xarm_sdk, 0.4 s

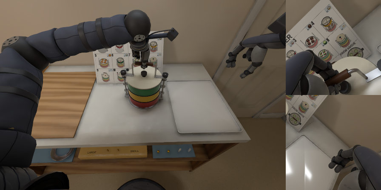R 527 -230 1142, -1 0 -100, 94 35 -1, 44, tips 15 17 124, 24 77 125, 6 77 125, -10 40 66, -21 39 60. L 575 105 1076, 0 0 -100, -99 -16 0, 0, tips 15 -41 122, 24 -52 125, 6 -49 124, -10 -43 56, -22 -42 51. Base. Head 12 48. Camera 130 17 1383, 65 14 -74, 21 -98 0
right.set_servo_cartesian([527.2, -229.8, 1142.1, -179.6, -0.2, 110.2])
right.set_gripper_position(391)
right.move_thumb(14.9, 17.4, 124.3)
right.move_index(23.9, 76.5, 125.1)
right.move_middle(6.3, 76.5, 125.4)
right.move_ring(-9.7, 40.2, 65.8)
right.move_little(-21.3, 38.8, 59.5)
left.set_servo_cartesian([574.7, 105.5, 1076.1, -179.9, -0.2, -81.0])
left.set_gripper_position(0)
left.move_thumb(14.8, -41.1, 122.0)
left.move_index(23.7, -52.3, 125.0)
left.move_middle(6.0, -48.7, 123.8)
left.move_ring(-9.8, -43.1, 55.7)
left.move_little(-21.8, -41.8, 50.7)
base.move(0.0, 0.0, 0.0)
head.move(12.0, 47.9)

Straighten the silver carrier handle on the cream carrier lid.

right.set_servo_cartesian([524.7, -230.4, 1143.1, -179.8, -0.2, 110.2])
right.set_gripper_position(388)
right.move_thumb(15.1, 17.2, 124.3)
right.move_index(23.2, 76.6, 125.0)
right.move_middle(6.2, 76.6, 125.3)
right.move_ring(-9.7, 39.9, 66.0)
right.move_little(-21.1, 38.8, 59.6)
left.set_servo_cartesian([572.6, 104.7, 1077.1, -179.6, -0.2, -81.1])
left.move_thumb(15.7, -46.6, 119.5)
left.move_index(22.5, -49.2, 123.4)
left.move_middle(5.3, -46.5, 122.1)
left.move_ring(-10.0, -42.5, 55.9)
left.move_little(-21.3, -41.4, 51.0)
